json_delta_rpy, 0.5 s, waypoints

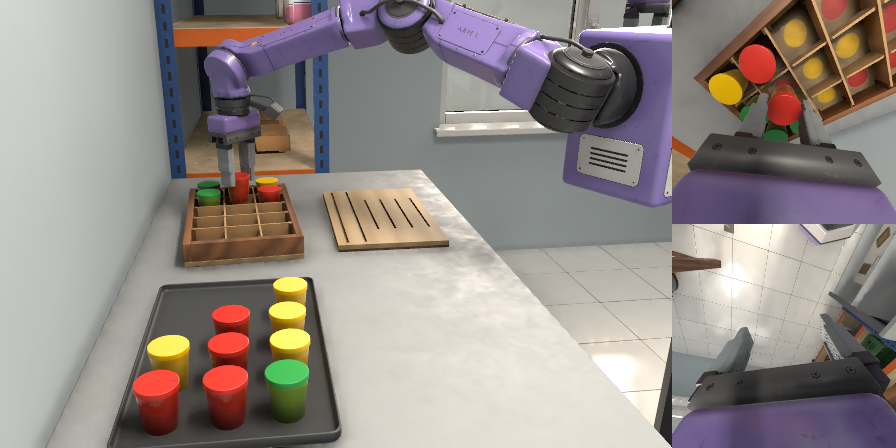R 383 -398 301, 0 0 -100, 0 100 0, 94. L 574 547 91, 0 0 -100, -39 92 0, 44. Base. Camera -525 1014 425, 79 -50 -35, -53 -85 -1

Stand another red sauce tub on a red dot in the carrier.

{"left": {"position": {"x": 0.3, "y": -0.2, "z": -32.9}, "rotation": {"roll": 0.4, "pitch": 0.3, "yaw": -0.1}, "grip": 0.59}, "base": {"forward": 0.2, "left": 0.0, "turn_left": 0.0}}
